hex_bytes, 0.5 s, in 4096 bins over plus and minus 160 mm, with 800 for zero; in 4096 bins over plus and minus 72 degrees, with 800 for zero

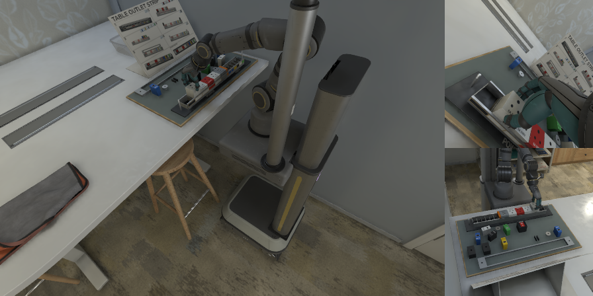R -160 525 778, 1 100 1, -80 0 60, 40, tips 13 13 105, 18 65 105, 3 66 105. Base. Camera 1607, -5 77 64, 100 6 0

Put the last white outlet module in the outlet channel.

806800876800800800B1E8078797CD7F77AC7EA80B7D17F0800800800
